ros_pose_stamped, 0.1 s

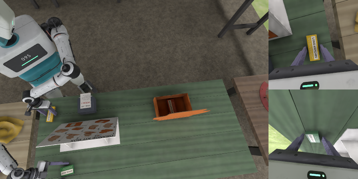R 713 -303 21, 47 44 -77, -69 73 -1, 83. L 314 -179 17, 16 -14 -98, -65 -76 0, 61. Base. Camera 871 152 1053, -25 24 -94, 67 74 1
right_pose: {position: {x: 0.7125, y: -0.3025, z: 0.0206}, orientation: {x: -0.348, y: 0.873, z: 0.124, w: 0.318}}
right_gripper: {position: 0.0828}
left_pose: {position: {x: 0.3141, y: -0.1791, z: 0.0172}, orientation: {x: 0.934, y: -0.342, z: 0.101, w: 0.037}}
left_gripper: {position: 0.0610}
base: {forward: 0.0000, left: 0.0000, turn_left: 0.000}

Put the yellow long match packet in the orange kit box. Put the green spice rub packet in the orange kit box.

right_pose: {position: {x: 0.7125, y: -0.3025, z: 0.0205}, orientation: {x: -0.348, y: 0.873, z: 0.124, w: 0.318}}
right_gripper: {position: 0.0768}
left_gripper: {position: 0.0550}
